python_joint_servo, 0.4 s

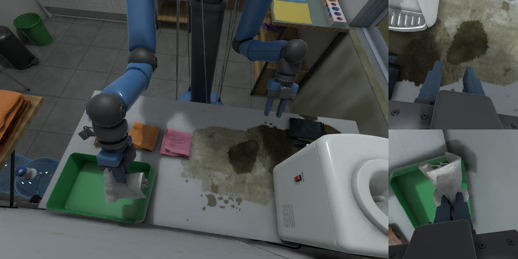R joints -6 38 83 -3 -94 -84, 723 -158 1006, 46 0 -89, 89 -1 46, 10. L joints 29 -15 142 15 -98 -23, 390 318 952, 53 0 -85, 0 -100 0, 36. Torso joints 673. Base. Camera 810 56 1540, -45 -5 -89, -15 99 2
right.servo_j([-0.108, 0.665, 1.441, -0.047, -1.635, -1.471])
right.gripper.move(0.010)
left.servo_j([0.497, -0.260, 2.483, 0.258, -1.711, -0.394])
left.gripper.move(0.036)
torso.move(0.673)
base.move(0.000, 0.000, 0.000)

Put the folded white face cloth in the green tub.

right.servo_j([-0.117, 0.668, 1.438, -0.056, -1.637, -1.467])
right.gripper.move(0.007)
left.servo_j([0.516, -0.256, 2.474, 0.271, -1.712, -0.407])
base.move(0.004, -0.048, 0.000)
